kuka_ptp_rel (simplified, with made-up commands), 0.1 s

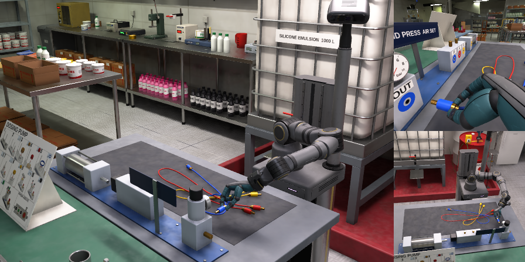R joints -78 80 -86 87 -143 -47 -64, 599 125 956, 70 0 -71, -1 -100 -1, 2, tips 13 30 103, 13 50 104, 5 37 52. Torso joints 529. Base. Camera 1561 978 1696, -66 -67 -34, -71 70 -2

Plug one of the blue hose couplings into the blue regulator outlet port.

PTP_REL {A1 1.32, A2 0.72, A3 0.26, A4 -1.70, A5 0.03, A6 0.03, A7 0.50}
GRIP(0.0)
